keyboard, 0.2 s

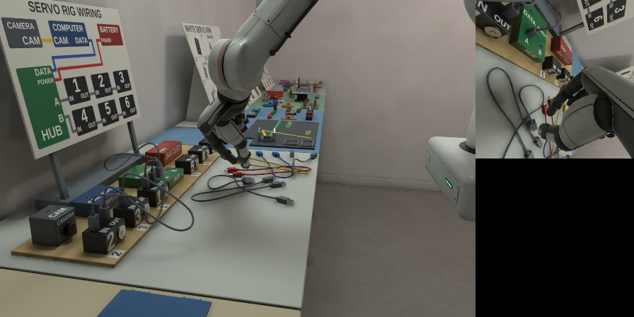R 6 265 932, 43 81 39, -68 0 74, 2, tips 30 46 177, 30 86 178, 8 53 98, -14 52 85, -30 52 79. Base. Camera 344, 0 28 96, 100 -1 0

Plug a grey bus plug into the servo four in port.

> d3 f7 w3 l3
